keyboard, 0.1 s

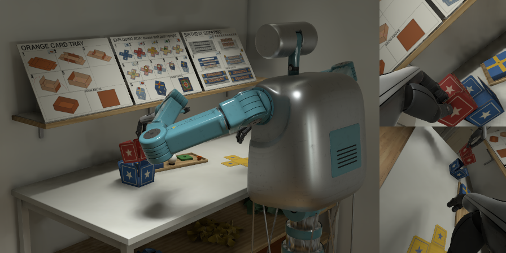R 284 616 2289, -1 98 18, -95 5 -32, 96, tips 15 -28 114, 21 121 114, 4 122 115. L -155 555 2034, -15 98 11, 84 19 -52, 0, tips 15 -40 124, 21 -52 126, 4 -53 125. Base. Camera 740, 0 24 97, 100 -1 0

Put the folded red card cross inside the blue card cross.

L> a1 w10
